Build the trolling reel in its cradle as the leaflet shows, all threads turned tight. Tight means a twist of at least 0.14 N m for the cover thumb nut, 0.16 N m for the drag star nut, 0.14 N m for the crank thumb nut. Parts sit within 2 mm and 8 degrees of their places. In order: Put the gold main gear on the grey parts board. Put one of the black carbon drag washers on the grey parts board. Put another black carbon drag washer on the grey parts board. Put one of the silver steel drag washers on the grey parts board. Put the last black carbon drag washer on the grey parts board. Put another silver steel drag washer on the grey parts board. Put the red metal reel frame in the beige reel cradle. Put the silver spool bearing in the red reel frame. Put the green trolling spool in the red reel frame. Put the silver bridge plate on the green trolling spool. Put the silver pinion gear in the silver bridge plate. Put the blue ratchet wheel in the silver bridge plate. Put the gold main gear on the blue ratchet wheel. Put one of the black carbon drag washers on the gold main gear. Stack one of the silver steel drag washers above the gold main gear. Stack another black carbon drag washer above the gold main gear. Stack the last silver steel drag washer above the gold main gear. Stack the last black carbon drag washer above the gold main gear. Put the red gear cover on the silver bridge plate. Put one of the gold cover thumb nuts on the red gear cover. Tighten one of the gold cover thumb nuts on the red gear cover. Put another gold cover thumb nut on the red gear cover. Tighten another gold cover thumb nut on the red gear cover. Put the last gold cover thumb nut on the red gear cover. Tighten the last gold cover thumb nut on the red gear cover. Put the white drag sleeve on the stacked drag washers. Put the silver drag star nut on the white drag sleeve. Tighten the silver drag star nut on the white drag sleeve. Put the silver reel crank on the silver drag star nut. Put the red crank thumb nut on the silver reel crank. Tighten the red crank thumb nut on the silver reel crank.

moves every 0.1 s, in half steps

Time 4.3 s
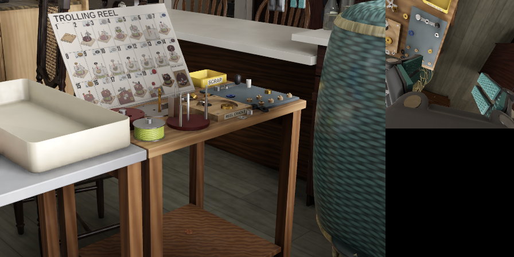C519 R575548696500600499567501575112e583447584

hold
hold
R497504498
R495510496497502500500e504498508
R492516494494502498500e511498516
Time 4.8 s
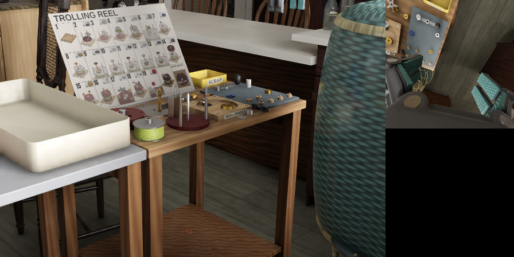C519 R574550696500600498567502574112e583447584

R489520492491502498500e514498521
R484526488491502498500e515498524
R479530484488504499500e518496529
R479534481487504497500e522496534
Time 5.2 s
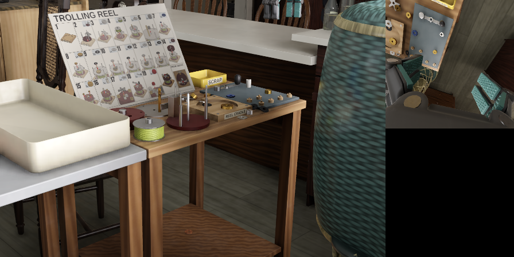C519 R571556693502599490569506572112e587447590

R476538479487504497500e525498539
R472540474485504496500e530498543
R469540469482506497500e534498548
R467540467482504497500e536500552
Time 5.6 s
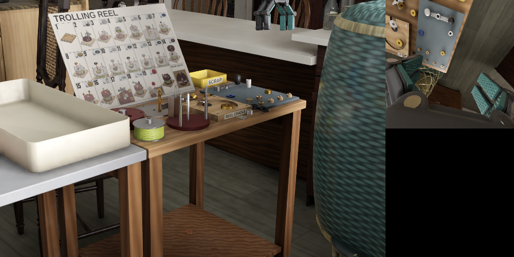C519 R565564687504598479572512569112e592446598

R464538465484504495500e539500555
R462534461484504495500e543502556
R460530457484504495500e546504558
R460526454486504495500e550506560
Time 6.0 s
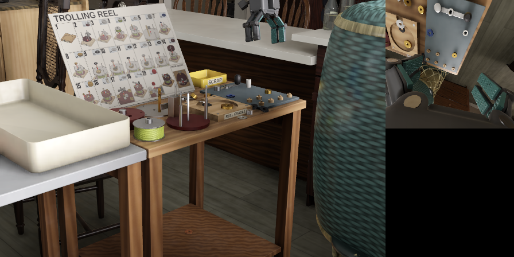C519 R556572679508594467574516565112e600447610

R458520453486504495500e554508561
R459512451488502496500e554512564
R459506451488502496500e557516564
R461502452490502497500e559518565
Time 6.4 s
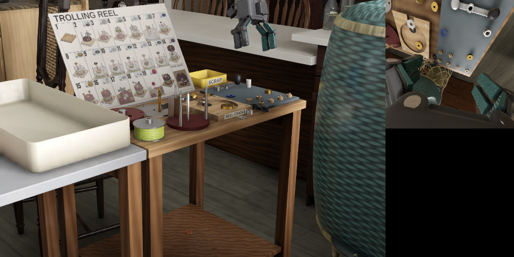C519 R548574668511591460576518562112e611449623

R465498453491502498500e557522566
R472496454490500500500e557526566
R480498454490496500500e556532568
R486500456490494500500e553536568
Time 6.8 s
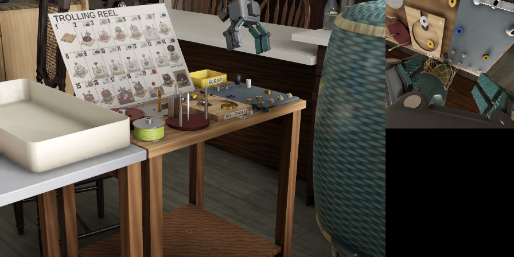C519 R542573659513588455575521563112e623455636

R490500457490492500500e552538567
R490498454496490499500e547542566
R488500453504490498500e539542560
R485500453514488495500e527540551
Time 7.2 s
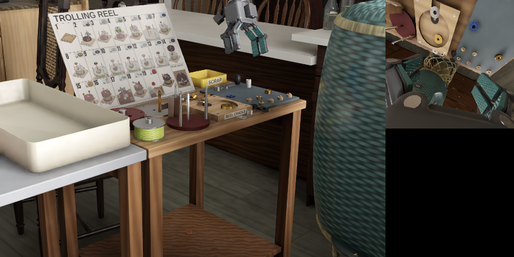C519 R540573649518588456571519568112e632463650

R482498458520488497500e518536542
R480494464523492500500e515532537
R479490471525494504500e515528534
R479486474524494508500e513528533
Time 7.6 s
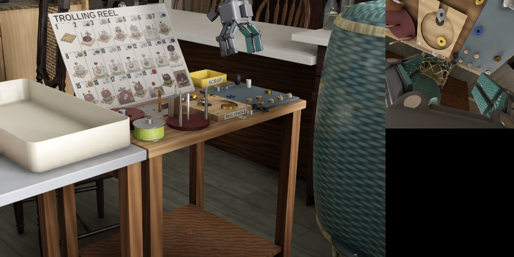C519 R536572642520594474566507575112e635470658

R476482479522496511500e515528529
R476480482520500510500e513526525
R479480484519500512500e513524523
R480478487517500513500e514522521
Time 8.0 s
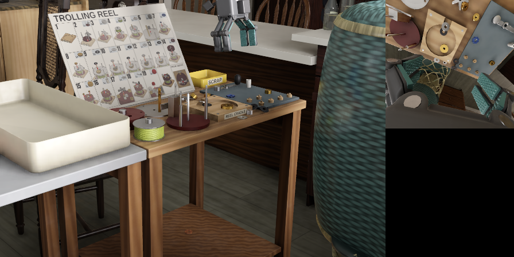C519 R531567639512599489565501576112e638475663

R483478489515502514500e513520520
R484480491512502511500e511516516
R485482493509502512500e510514513
R489484494507502510500e507512510
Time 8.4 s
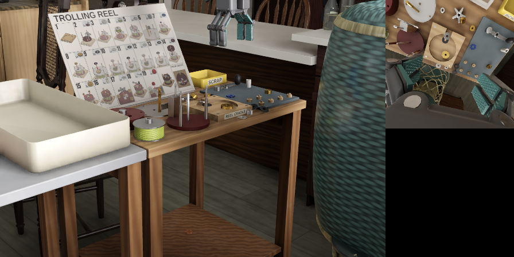C519 R527563637503600497566500575112e640478666

R492488497507502508500e507508508
R495492496e504506505
R497496498502500501500
hold
hold
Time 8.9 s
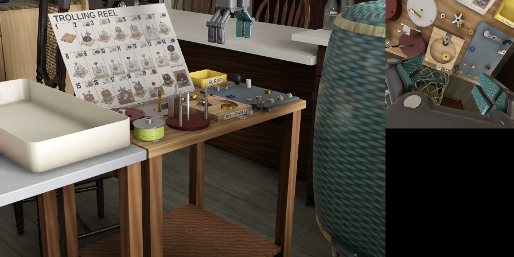C519 R527562637500600500567500574112e640480667

R495520496500490500460
R492544494500480500460
R489566494500470500460e473528525
R488578493499462502460e469538531
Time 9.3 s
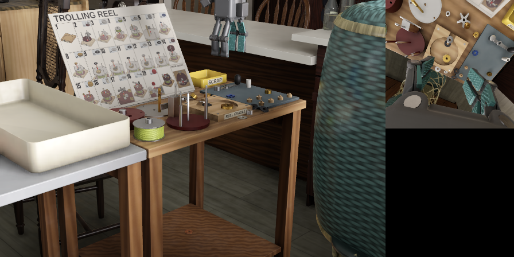C519 R525570636500600500556500583069e637483670

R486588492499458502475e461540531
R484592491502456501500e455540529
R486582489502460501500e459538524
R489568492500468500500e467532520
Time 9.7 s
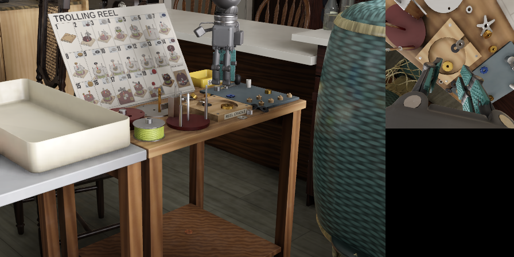C519 R522589634500600500528500596044e628491676

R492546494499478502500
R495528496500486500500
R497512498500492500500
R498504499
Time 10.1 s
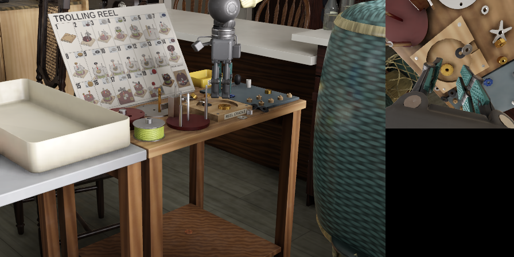C519 R521596633500600500516500599044e624494678

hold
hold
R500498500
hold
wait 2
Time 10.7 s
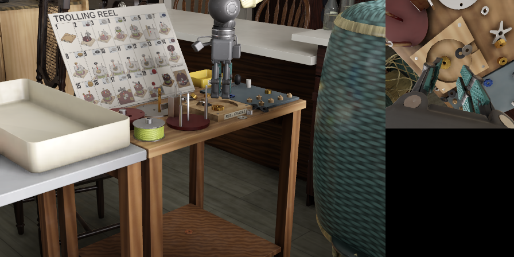C519 R521596633500600500516500599044e624494678

R496504495500516500500
R491508488500534500500e483488489
R489512484500544500500e478484486
R488512486500546500500e477482485
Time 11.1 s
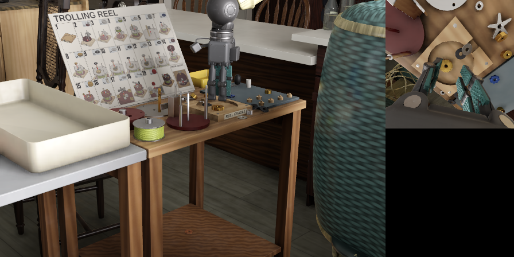C519 R520598631500600500536500593044e621492676

R491510488500536500500
R494506491500524500500
R498504496500512500500
hold
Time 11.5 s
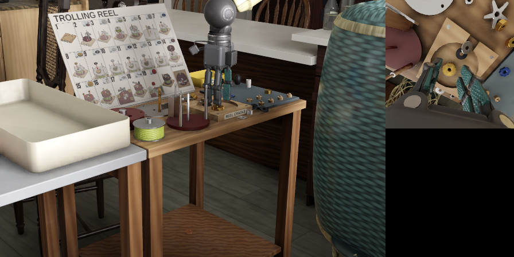C519 R518599630500600500554500584044e618489674

hold
hold
hold
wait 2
R498482499500500500540
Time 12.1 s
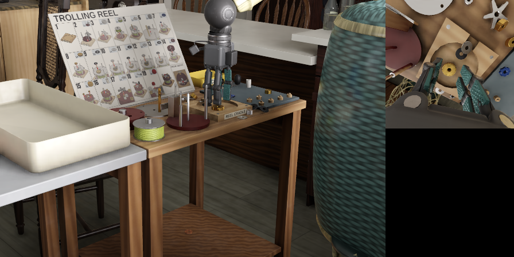C519 R518599630500600500553500585044e618489674

R498464499500500500540
R501456498500500500540e519490495
R501460498500500500540e517492498
R500476500500500500526e510496497
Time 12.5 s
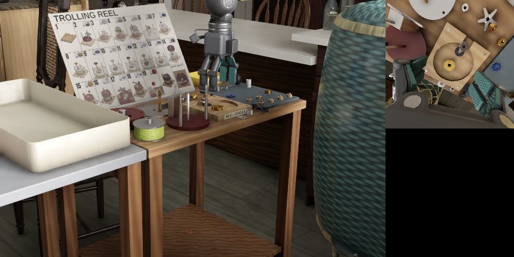C519 R518591630500600500554500584110e621487673

hold
hold
hold
hold
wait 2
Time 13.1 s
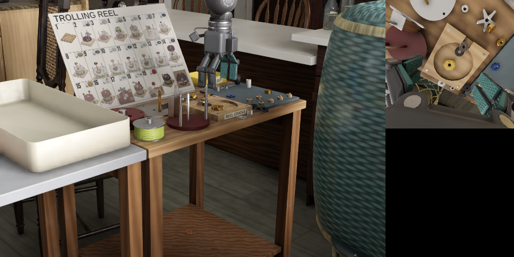C519 R518590630500600500554500584112e622487672

R501494498500514500460
R502492497500526500460
R501518496500520500460e490496497
R500552500500508500460e478514509
